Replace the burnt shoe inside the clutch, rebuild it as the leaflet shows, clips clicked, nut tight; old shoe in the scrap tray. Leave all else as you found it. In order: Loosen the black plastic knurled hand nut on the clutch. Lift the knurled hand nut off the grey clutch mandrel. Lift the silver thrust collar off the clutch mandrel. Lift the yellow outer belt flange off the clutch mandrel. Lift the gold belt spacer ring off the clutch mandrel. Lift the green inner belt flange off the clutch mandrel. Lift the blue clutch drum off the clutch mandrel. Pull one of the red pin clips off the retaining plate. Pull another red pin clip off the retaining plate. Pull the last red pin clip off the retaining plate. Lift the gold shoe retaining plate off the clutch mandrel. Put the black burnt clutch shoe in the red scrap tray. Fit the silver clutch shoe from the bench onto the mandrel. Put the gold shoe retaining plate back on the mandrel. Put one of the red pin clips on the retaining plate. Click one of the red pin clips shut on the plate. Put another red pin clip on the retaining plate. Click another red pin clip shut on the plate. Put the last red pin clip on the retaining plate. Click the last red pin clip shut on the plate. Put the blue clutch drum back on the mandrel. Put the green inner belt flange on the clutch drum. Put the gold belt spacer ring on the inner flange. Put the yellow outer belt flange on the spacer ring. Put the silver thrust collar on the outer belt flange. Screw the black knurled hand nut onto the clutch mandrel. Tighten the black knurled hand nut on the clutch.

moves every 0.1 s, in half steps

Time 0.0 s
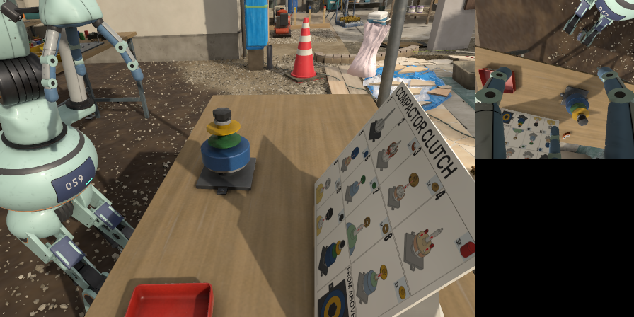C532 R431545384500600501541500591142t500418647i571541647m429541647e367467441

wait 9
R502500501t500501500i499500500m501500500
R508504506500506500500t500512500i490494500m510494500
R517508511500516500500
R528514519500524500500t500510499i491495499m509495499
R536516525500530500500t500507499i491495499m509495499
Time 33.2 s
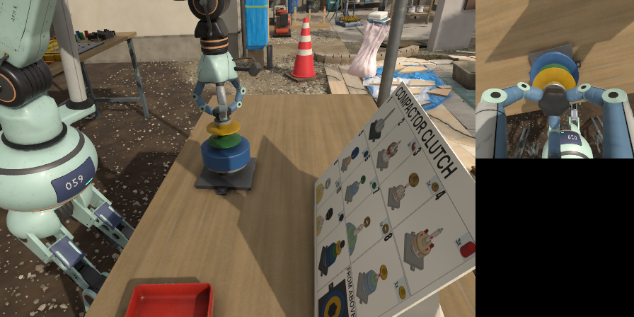C532 R484583420500600500424500435036t500472632i522513632m478512632e406484434

R502498501498408499500t500510495i483490489m517491489
R502498501498396499500
R501498503499396502500
R501498503499396502500
R501498503500396500500
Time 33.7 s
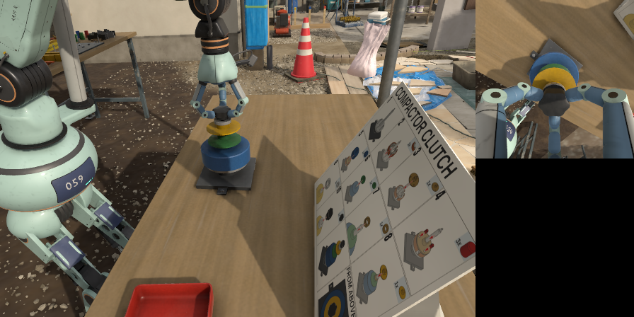C532 R484583420500600500496500400036t500473632i522513632m478512632e406484434

R499498502500394500500
R499498502500394500500
R499498502499394502500
R499498502497396501500
R499498502498394499500
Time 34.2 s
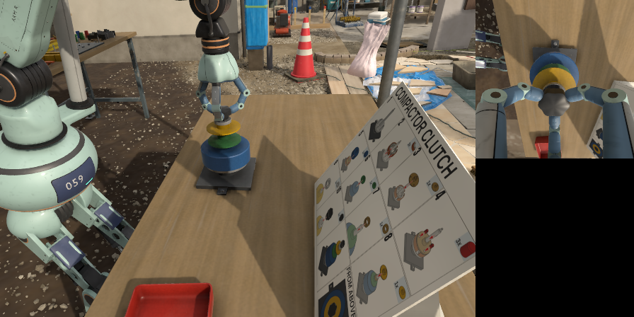C532 R485583420500600500581500441036t500473632i522513632m478512632e406485434

R497498501500392500500
R497498501499396502500
R497498501499396502500
R497498501500394500500
R497498501498396499500
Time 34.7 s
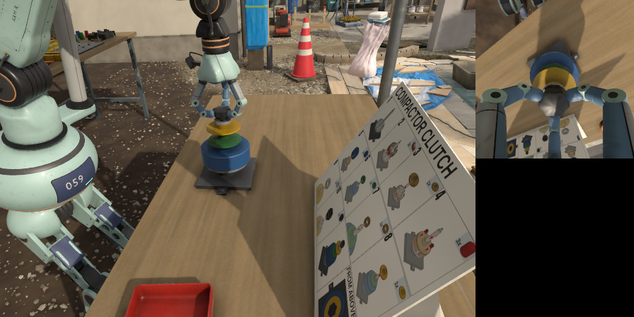C532 R485582420500600500590500544036t500473632i522513632m478512632e406485434

R498498499498396499500
R498498499500394500500
R498498499500394500500
R498498499498396499500
R498498499498396499500i482491489m517492490
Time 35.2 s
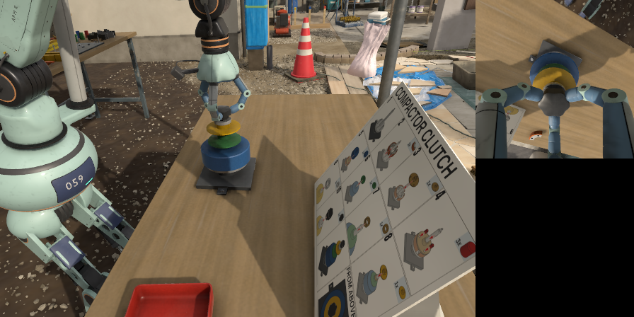C532 R484582420500600500514500599036t500473632i522513632m478512632e406484434

R499500497500396500500
R499500497500396500500
R499500497498394499500
R501500498498394499500
R501500498500404500500
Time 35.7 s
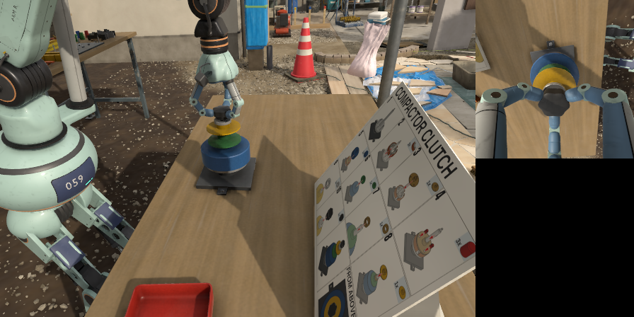C532 R484582420500600500425500566036t500473632i522513632m478512632e406484434

R501500498500440500500
R501500498500478500500
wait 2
Rt500507497i487493493m513494493
Rt500502499i495497498m505498498
Rt500499500i501500500m499500500
Rt500497500i503501500m498501500
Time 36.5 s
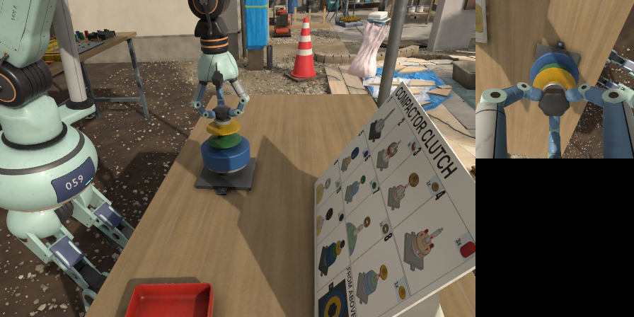C532 R484582420500600500410500544038t500472632i522513632m477513632e406484434

Rt500495501i504502500m496502500
Rt500494503i507504503m494504503
Rt500496502m494504503
Ri503502502m497502502
R500500500500502500500
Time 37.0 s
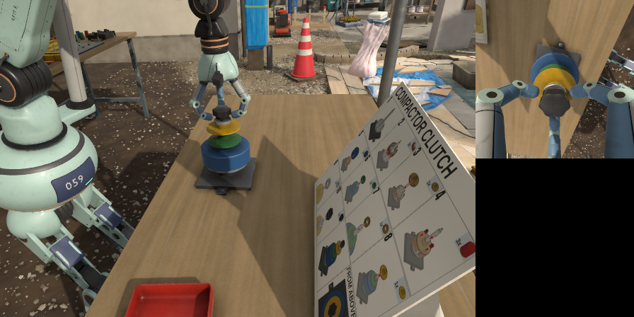C532 R484582420500600500410500544052t500466634i529517635m470517635e406484434

R500500500500516500500t500500501
R500498500500534500500
R499498502500562500500
R500500500500590500500
R500500500500602500500
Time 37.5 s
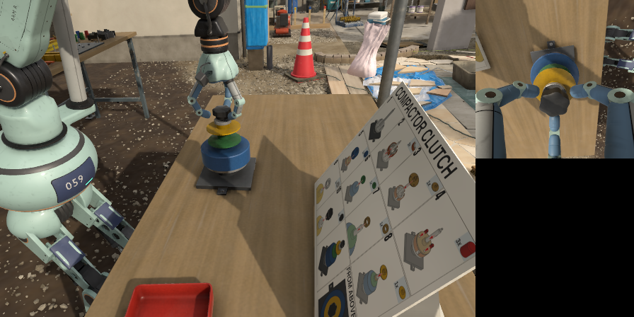C532 R484582420500600500439500579053t500466635i529517635m470517635e406484434

R500500500500604500500
R500500500500604500500
R500500500501604498500
R500500500501606498500
R500500500502606501500
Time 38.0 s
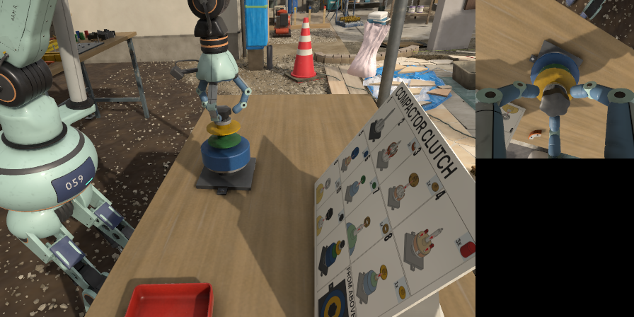C532 R484582420500600500531500595053t500466635i529517635m470517635e405484434

R500500500502604501500
R500500500500604500500
R500500500500604500500
R500500500501604498500
R500500500501602498500
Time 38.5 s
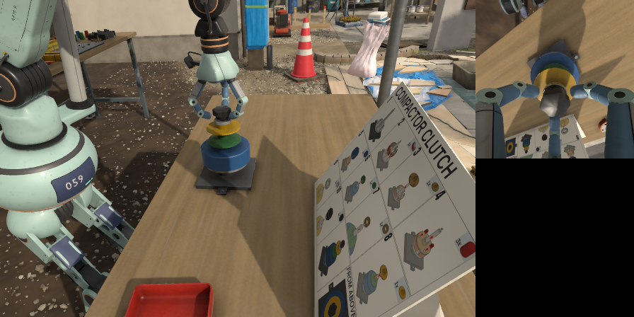C532 R484582420500600500596500527053t500466635i529517635m470517635e406484434

R500500500500604500500
R500500500500604500500
R500500500501606498500
R500500500501604498500
R500500500502604501500
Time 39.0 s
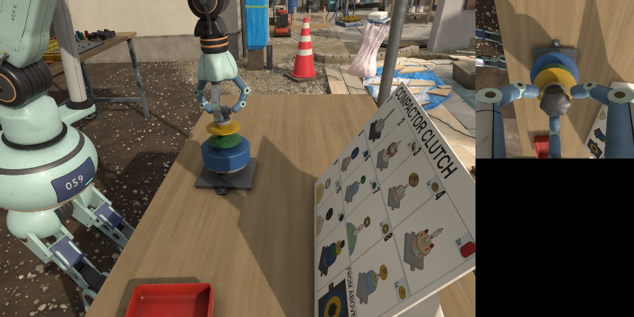C532 R484582420500600500576500435053t500466635i529517635m470517635e406484435

R500500500502604501500
R500500500500604500500
R500500500501606498500
R500500500501604498500
R500500500500604500500
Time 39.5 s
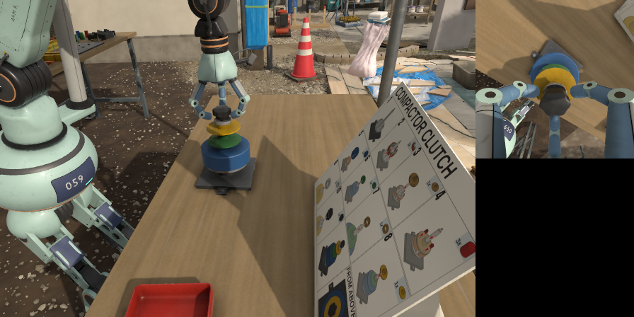C532 R484582420500600500488500401053t500466635i529517635m470517635e406484434

R500500500500604500500
R500500500500604500500
R500500500500596500500
R500500500500562500500
hold
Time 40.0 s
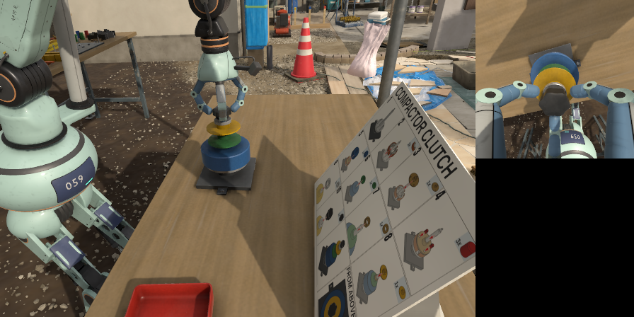C532 R484582420500600500418500443053t500466635i529517635m470517635e406484434

hold
R500500500500500500500
hold
Rt500505498i496497498m506497498
Rm509495498
Rt500504498i496498498m504498498
Ri497499499m504498499
